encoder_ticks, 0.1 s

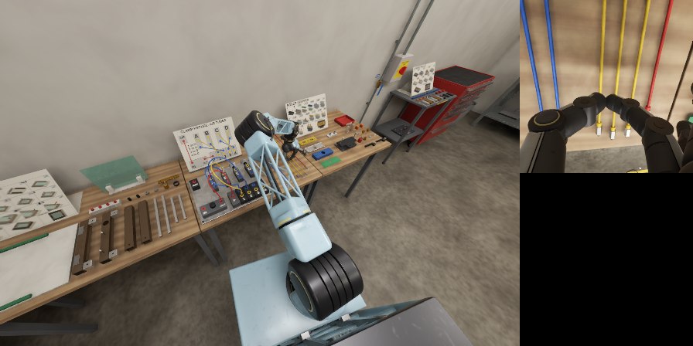R joints -8 73 -50 75 54 51 30, 831 -301 948, 3 -15 -99, 19 -97 15, 0, tips 0 -12 176, 30 110 168, 0 8 178, -30 110 168. Torso joints 687. Base. Head -17 49. Camera 15 180 1836, 63 -20 -75, -30 -96 0
1956,2881,1480,2906,2667,2626,2387,0,0,-12,176,30,110,168,0,8,178,-30,110,168,687,0,0,2048,1852,2602

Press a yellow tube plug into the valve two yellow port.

1956,2886,1485,2908,2671,2612,2384,0,0,-10,174,30,110,168,0,5,177,-30,110,168,687,0,0,2048,1854,2602
